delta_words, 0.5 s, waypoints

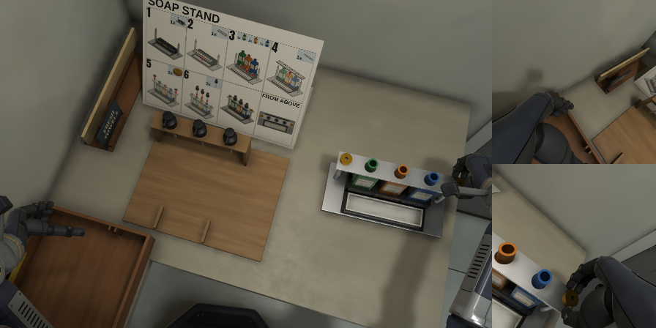R 455 928 300, 1 100 -1, 22 1 98, 28, tips 14 25 124, 24 68 125, 6 68 125, -10 40 63, -22 39 56. L -375 875 211, 60 75 30, 75 -39 -53, 96, tips 15 12 123, 21 -106 124, 4 -106 125, -13 -107 122, -28 -104 102. Base. Camera 1072, -1 94 35, 100 1 0

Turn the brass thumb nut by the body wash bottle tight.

R away 1 ccw 43 tipleft 1 close 9t501504500i500495500m500495500r500500503l501500502 L right 0 tipaway 0 B500501500
